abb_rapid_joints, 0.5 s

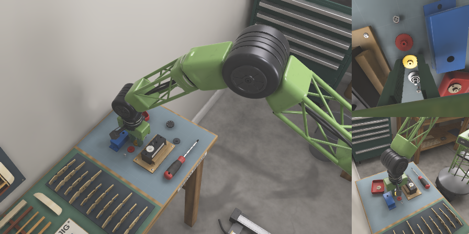R joints 2 53 82 0 44 -79, 996 -30 861, 0 0 -100, 97 -23 1, 24. Torso joints 641. Base. Camera 599 541 1886, 24 -57 -79, -93 -37 -1
MoveAbsJ [1.8,53.1,82.4,-0.3,44.2,-78.6], vmax, fine, tool0;
g_MoveTo 24.1;
Set_torso [641.0];
Set_base [0.0,0.0,0.0];

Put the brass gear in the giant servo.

MoveAbsJ [1.6,49.3,82.9,-0.3,47.5,-78.4], vmax, fine, tool0;
g_MoveTo 0.0;
Set_base [-0.1,0.1,0.0];
